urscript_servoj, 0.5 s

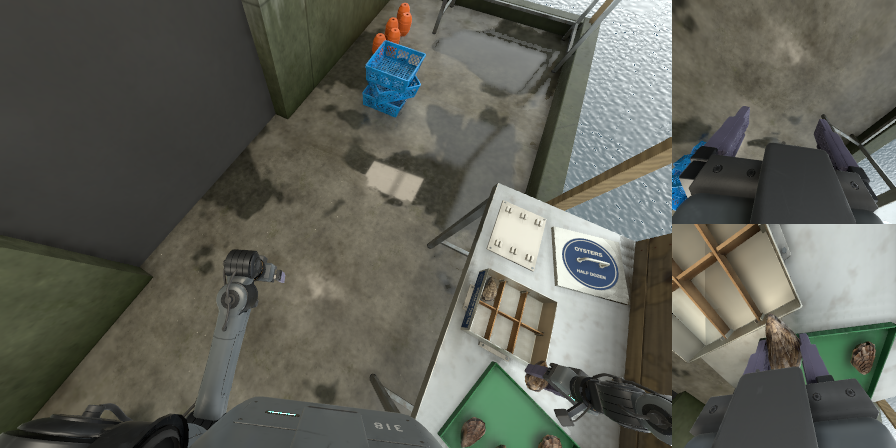R joints 23 106 -95 108 -18 -2 130, 101 -598 104, 0 0 -100, -65 -76 0, 44. L joints -22 1 -2 123 4 -101 -2, 304 246 109, 0 0 -100, 0 -100 0, 94. Torso joints 613. Base. Camera 216 6 870, 37 4 -93, 10 -100 0
servoj([0.4014, 1.8434, -1.6591, 1.8780, -0.3195, -0.0401, 2.2607]) # right
rq_move(137) # right
servoj([-0.3785, 0.0243, -0.0268, 2.1423, 0.0638, -1.7637, -0.0287]) # left
rq_move(0) # left
set_torso([0.613])
set_base([0.000, 0.000, 0.0000])

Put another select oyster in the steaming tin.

servoj([0.4913, 1.6631, -1.3695, 1.6892, -0.6935, -0.0113, 2.1403]) # right
rq_move(161) # right
